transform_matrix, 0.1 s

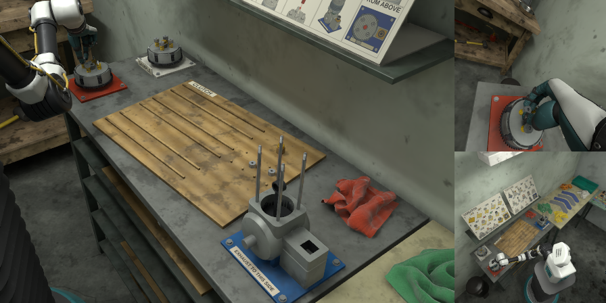R 517 -344 101, 0 1 -100, 99 -14 0, 9, tips 15 35 125, 24 59 125, 6 59 125, -10 43 56, -22 42 51. Base. Camera -883 -508 759, 77 -17 -61, -21 -98 0
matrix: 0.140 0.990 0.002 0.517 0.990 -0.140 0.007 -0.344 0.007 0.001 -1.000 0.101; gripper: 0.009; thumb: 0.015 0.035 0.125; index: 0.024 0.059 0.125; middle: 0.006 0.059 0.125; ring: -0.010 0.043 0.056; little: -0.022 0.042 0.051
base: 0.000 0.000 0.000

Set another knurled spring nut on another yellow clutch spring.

matrix: 0.596 0.803 -0.001 0.518 0.803 -0.596 -0.001 -0.345 -0.001 0.000 -1.000 0.100; gripper: 0.000; thumb: 0.016 0.045 0.122; index: 0.022 0.052 0.123; middle: 0.006 0.054 0.123
